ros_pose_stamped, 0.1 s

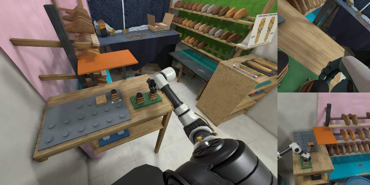R 514 -446 82, 0 0 -100, 99 -17 0, 35, tips 16 21 124, 24 71 125, 6 71 125, -10 43 56, -22 42 51. Base. Head -31 44. Camera 62 -49 624, 62 -38 -69, -52 -85 0
pose: {position: {x: 0.5136, y: -0.4459, z: 0.0816}, orientation: {x: -0.764, y: -0.645, z: 0.000, w: 0.000}}
gripper: {position: 0.0349}
thumb: {thumb_x: 0.0155, thumb_y: 0.0212, thumb_z: 0.1242}
index: {index_x: 0.0239, index_y: 0.0711, index_z: 0.1253}
middle: {middle_x: 0.0060, middle_y: 0.0713, middle_z: 0.1250}
ring: {ring_x: -0.0097, ring_y: 0.0428, ring_z: 0.0558}
little: {little_x: -0.0215, little_y: 0.0418, little_z: 0.0506}
base: {forward: 0.0000, left: 0.0000, turn_left: 0.000}
head: {pan: -0.549, tilt: 0.760}

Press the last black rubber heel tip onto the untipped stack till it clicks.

pose: {position: {x: 0.5127, y: -0.4459, z: 0.0811}, orientation: {x: -0.764, y: -0.645, z: 0.000, w: 0.001}}
gripper: {position: 0.0368}
thumb: {thumb_x: 0.0156, thumb_y: 0.0192, thumb_z: 0.1242}
index: {index_x: 0.0244, index_y: 0.0732, index_z: 0.1254}
middle: {middle_x: 0.0060, middle_y: 0.0733, middle_z: 0.1250}
ring: {ring_x: -0.0102, ring_y: 0.0424, ring_z: 0.0561}
little: {little_x: -0.0212, little_y: 0.0418, little_z: 0.0505}
